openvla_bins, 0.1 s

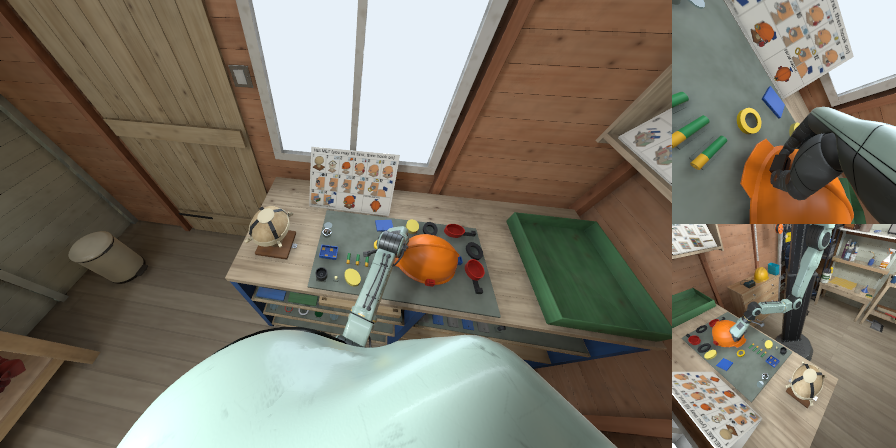R 261 109 930, 41 61 68, 14 -78 61, 11, tips 20 35 148, 21 77 150, 8 54 76, -14 51 67. Base. Head -36 52. Camera 880, 0 -62 -78

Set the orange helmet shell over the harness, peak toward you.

123 119 118 128 128 128 0 128 128 128 128 128 128 128 128 128 128 128 128 128 128 128 128 128
